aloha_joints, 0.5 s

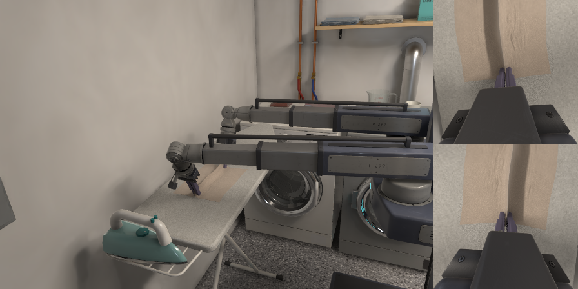R joints -3 152 152 24 -88 -85, 756 -29 895, 1 41 -91, 100 -3 0, 4. L joints 11 167 162 24 -95 -102, 762 215 895, -1 -41 -91, -100 3 0, 2. Torso joints 623. Camera 137 1220 1596, 42 -82 -39, -90 -43 -8
[0.198, 0.167, 0.162, 0.415, -1.660, -1.782, 0.03, -0.061, 0.152, 0.152, 0.422, -1.535, -1.490, 0.05, 0.623]

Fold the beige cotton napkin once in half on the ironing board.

[0.197, 0.166, 0.162, 0.414, -1.659, -1.782, 0.06, -0.062, 0.153, 0.153, 0.420, -1.533, -1.490, 0.00, 0.628]
